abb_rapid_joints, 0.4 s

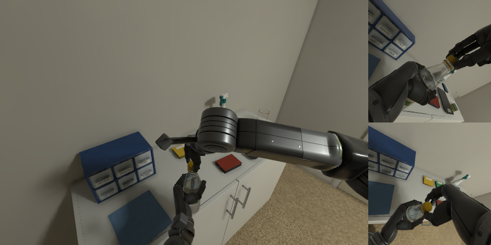R joints 92 18 -80 110 -120 87 -110, 433 41 271, 0 0 -100, 94 35 0, 21, tips 13 29 123, 25 66 125, 5 65 124, -10 43 56, -22 42 51. L joints -3 4 -39 115 -67 -45 151, 455 23 175, 82 -58 0, -58 -82 0, 24, tips 15 -27 122, 20 -70 124, 4 -62 122, -13 -66 121, -28 -86 109. Torso joints 343. Camera 86 13 637, 84 14 -53, 16 -99 0
T_ROB_R: MoveAbsJ [92.4,18.4,-80.3,110.0,-120.0,86.5,-109.9], vmax, fine, tool0;
T_ROB_R: g_MoveTo 21.3;
T_ROB_R: Set_thumb [13.1,29.1,123.3];
T_ROB_R: Set_index [25.3,66.0,125.1];
T_ROB_R: Set_middle [5.3,64.9,124.5];
T_ROB_R: Set_ring [-10.1,43.2,55.6];
T_ROB_R: Set_little [-21.9,41.5,51.1];
T_ROB_L: MoveAbsJ [-2.7,4.2,-38.7,115.4,-67.0,-44.8,150.9], vmax, fine, tool0;
T_ROB_L: g_MoveTo 24.1;
T_ROB_L: Set_thumb [15.2,-26.7,122.0];
T_ROB_L: Set_index [20.3,-69.8,124.0];
T_ROB_L: Set_middle [4.5,-61.8,121.7];
T_ROB_L: Set_ring [-12.6,-65.6,120.6];
T_ROB_L: Set_little [-27.7,-86.4,109.1];
Set_torso [343.1];

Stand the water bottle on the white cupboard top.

T_ROB_R: MoveAbsJ [104.3,2.3,-93.1,96.5,-107.6,107.2,-58.3], vmax, fine, tool0;
T_ROB_R: g_MoveTo 6.5;
T_ROB_R: Set_thumb [21.0,68.1,104.2];
T_ROB_R: Set_index [20.6,42.5,116.2];
T_ROB_R: Set_middle [5.1,48.9,117.2];
T_ROB_R: Set_ring [-10.2,43.5,55.3];
T_ROB_R: Set_little [-21.3,40.7,51.4];
T_ROB_L: MoveAbsJ [-2.7,4.1,-38.7,115.9,-66.4,-45.1,149.8], vmax, fine, tool0;
T_ROB_L: g_MoveTo 8.8;
T_ROB_L: Set_thumb [19.5,-56.8,112.0];
T_ROB_L: Set_index [20.2,-50.1,119.6];
T_ROB_L: Set_middle [4.7,-57.1,119.0];
T_ROB_L: Set_ring [-12.2,-61.7,119.6];
T_ROB_L: Set_little [-27.9,-85.5,109.3];
